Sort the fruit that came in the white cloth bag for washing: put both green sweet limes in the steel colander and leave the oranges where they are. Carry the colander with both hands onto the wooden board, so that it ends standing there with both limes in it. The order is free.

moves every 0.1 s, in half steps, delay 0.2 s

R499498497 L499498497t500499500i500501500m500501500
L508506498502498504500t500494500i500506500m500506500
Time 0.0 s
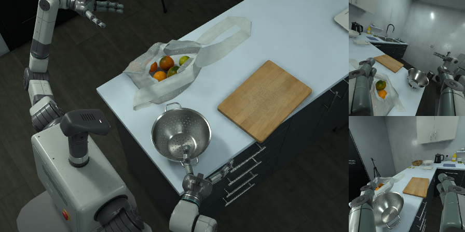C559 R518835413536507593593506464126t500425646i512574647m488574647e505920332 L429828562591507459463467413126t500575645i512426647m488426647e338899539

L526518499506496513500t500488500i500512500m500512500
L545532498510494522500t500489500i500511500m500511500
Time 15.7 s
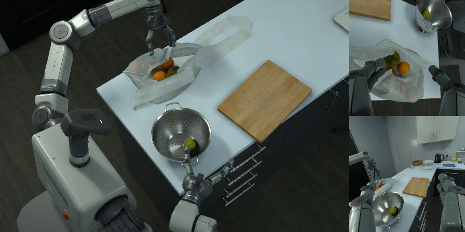C559 R518835413536507593593506464126t500425646i512574647m488574647e505920332 L476878563517580443425473439093t500556646i512445647m488445647e383842549

L511564513t500496500i500503500m500503500
L510574510502500497500t500491500i500507500m500507500e520516502
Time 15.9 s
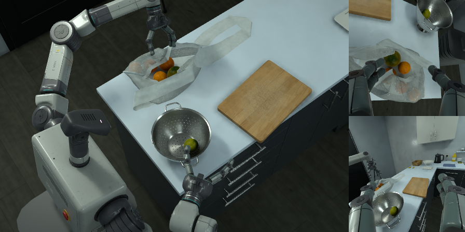C559 R518835413536507593593506464126t500425646i512574647m488574647e505920332 L477882564517580443425473439088t500552646i512447647m488447647e384843549

L511576502t500500499i500502500m500502500e516512500
L508568493t500504500i500498500m500498500e512520503
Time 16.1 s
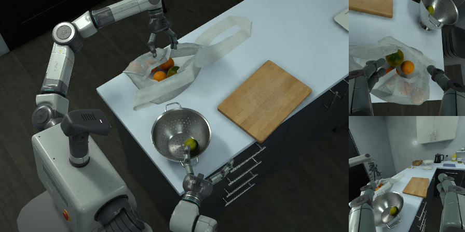C559 R518835413536507593593506464126t500425646i512574647m488574647e505920332 L479889566517580443425473439085t500551646i512449647m488448647e385845550

L509556489t500506500e511520502
L510552487
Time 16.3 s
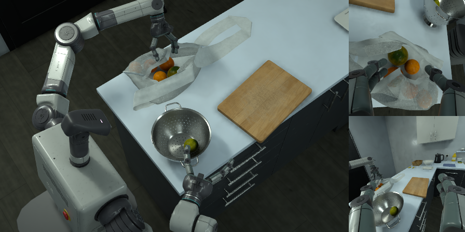C559 R518835413536507593593506464126t500425646i512574647m488574647e505920332 L480897566518580443425474439081t500549645i512451647m488451647e386847550

L515540483
L517532480
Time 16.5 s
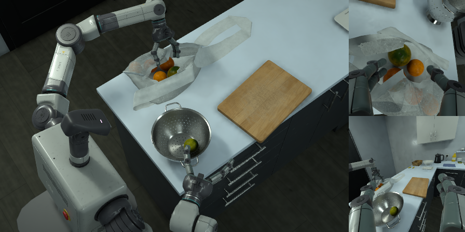C559 R518835413536507593593506464126t500425646i512574647m488574647e505920332 L481903565518581444425474439087t500552646i512449647m488448647e387848550

L519526479
L518524478
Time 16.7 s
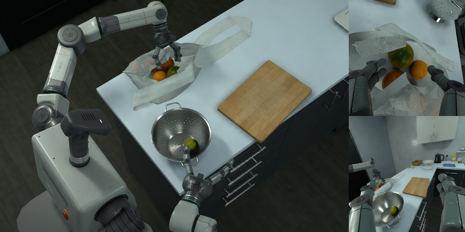C559 R518835413536507593593506464126t500425646i512574647m488574647e505920332 L483908563518581444425474439088t500553646i512448647m488448647e388849550

L517520480501500498500
L516520481
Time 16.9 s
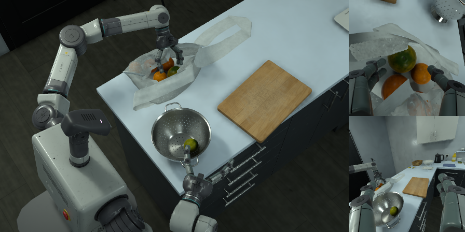C559 R518835413536507593593506464126t500425646i512574647m488574647e505920332 L485911561518581444425474439088t500553646i512448647m488448647e389850550

L512520484
L508520486
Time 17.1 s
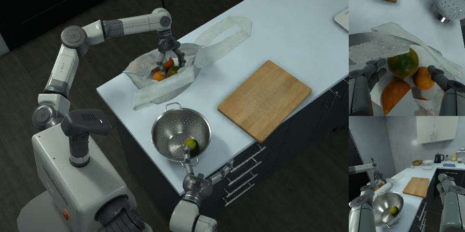C559 R518835413536507593593506464126t500425646i512574647m488574647e505920332 L487913559518581444425475439088t500553646i512448647m488448647e390851550

L504510493
L500502496
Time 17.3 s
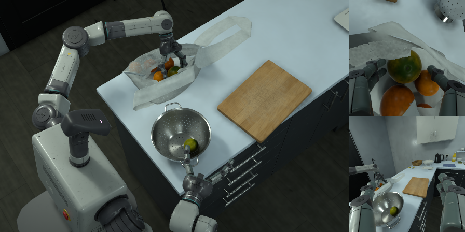C559 R518835413536507593593506464126t500425646i512574647m488574647e505920332 L488916557518581444425475439088t500553646i512448647m488448647e391852550

hold
Lt500495500i500503500m500502500
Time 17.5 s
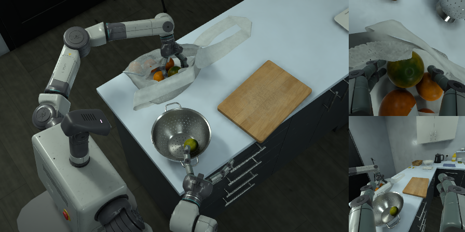C559 R518835413536507593593506464126t500425646i512574647m488574647e505920332 L489917557518581444425475439088t500553646i512448647m488448647e391852550

Lt500489500i500508500m500508500
Lt500487500i500512500m500512500
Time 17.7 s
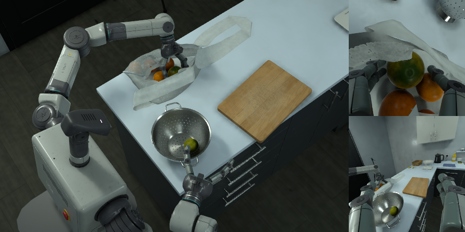C559 R518835413536507593593506464126t500425646i512574647m488574647e505920332 L489917557518581444425475439088t500553646i512448647m488448647e391852550

Lt500492500i500512500m500512500
Lt500502500i500502500m500502500
